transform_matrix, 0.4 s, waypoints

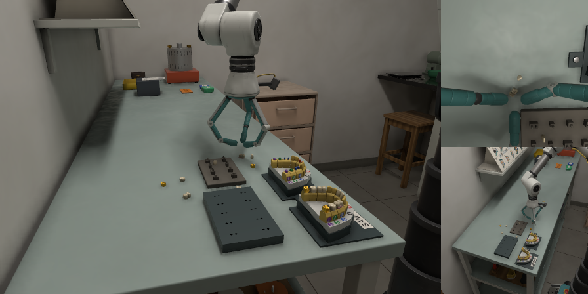R 440 -199 15, 0 0 -100, 47 89 0, 20, tips 0 -16 167, 14 8 167, -14 8 167. Base. Camera 606 518 311, -15 -92 -36, -99 16 -1
matrix: -0.885 0.466 0.000 0.440 0.466 0.885 0.001 -0.199 0.001 0.001 -1.000 0.015; gripper: 0.020; thumb: 0.000 -0.016 0.167; index: 0.014 0.008 0.167; middle: -0.014 0.008 0.167
base: 0.000 0.000 0.000

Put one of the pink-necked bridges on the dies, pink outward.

matrix: -0.885 0.465 -0.012 0.440 0.465 0.885 0.006 -0.200 0.013 0.000 -1.000 -0.017; thumb: 0.000 -0.017 0.167; index: 0.014 0.008 0.168
